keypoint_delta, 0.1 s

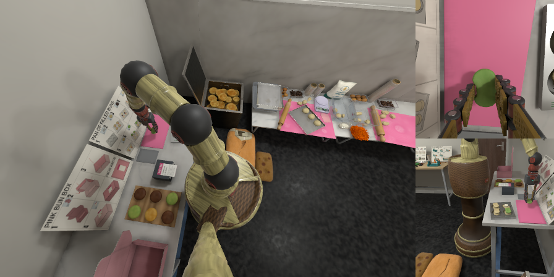R -393 953 540, 0 100 1, 100 0 -2, 31. Base. Camera 1031, 0 90 44, 100 -1 0

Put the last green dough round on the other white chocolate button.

R554498498511500497491500498 B500500500
